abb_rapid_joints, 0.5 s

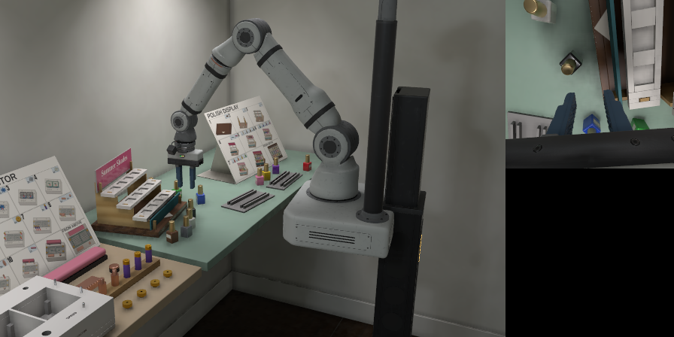R joints 7 38 107 0 35 -97, 573 -61 107, -1 0 -100, 100 0 -1, 34. Torso joints 570. Camera -242 1734 807, 29 -90 -31, -95 -31 1
MoveAbsJ [6.8,37.8,107.4,0.2,35.2,-97.0], vmax, fine, tool0;
g_MoveTo 33.9;
Set_torso [569.6];

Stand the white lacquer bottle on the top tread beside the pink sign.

MoveAbsJ [-5.1,32.8,118.1,0.0,29.3,-71.6], vmax, fine, tool0;
